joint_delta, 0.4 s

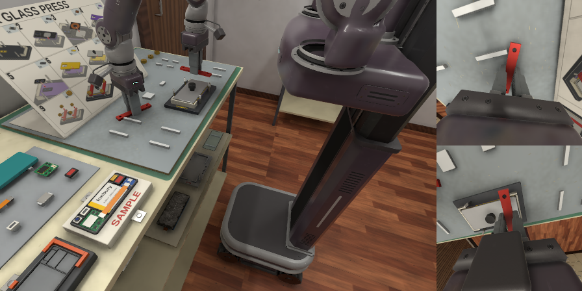R joints -22 30 36 90 -1 23 27, 418 -45 933, 2 0 -100, -8 -100 0, 17. L joints -3 62 18 66 0 35 -111, 543 162 862, 0 0 -100, 91 -41 0, 17. Torso joints 796. Base. Camera 141 636 1253, 18 -71 -68, -95 -30 6

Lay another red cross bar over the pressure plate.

R489511508499517485456483 L500499500500500500500484 B500500500
